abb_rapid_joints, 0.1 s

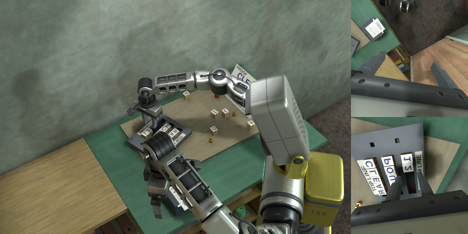R joints 95 33 -107 48 -77 82 -55, 593 -318 85, 0 0 -100, 93 -37 0, 37. L joints -21 144 55 82 139 -110 37, 372 234 448, 0 0 -100, 0 100 0, 110. Torso joints 381. Base. Camera 160 836 1453, 18 -65 -74, -97 -23 -4
T_ROB_R: MoveAbsJ [94.6,32.6,-107.0,47.7,-77.4,81.9,-54.8], vmax, fine, tool0;
T_ROB_R: g_MoveTo 36.9;
T_ROB_L: MoveAbsJ [-21.4,144.1,54.7,81.5,139.3,-110.0,37.2], vmax, fine, tool0;
T_ROB_L: g_MoveTo 110.0;
Set_torso [381.1];
Set_base [0.0,0.0,0.0];

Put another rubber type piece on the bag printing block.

T_ROB_R: MoveAbsJ [95.2,40.4,-106.7,52.6,-78.9,81.9,-71.1], vmax, fine, tool0;
Set_base [-0.3,0.0,0.0];
